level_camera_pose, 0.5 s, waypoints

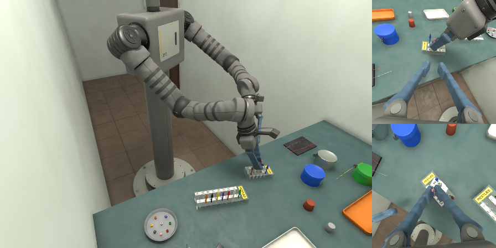R 282 600 546, 38 91 -16, -43 2 -90, 2. L 279 569 653, 0 63 -78, -100 0 1, 22. Camera 644, 0 59 81, 100 0 0
R570650386538591484457502410002 L570642413500563422400500501022

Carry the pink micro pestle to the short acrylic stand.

R570650386538591484457502410012
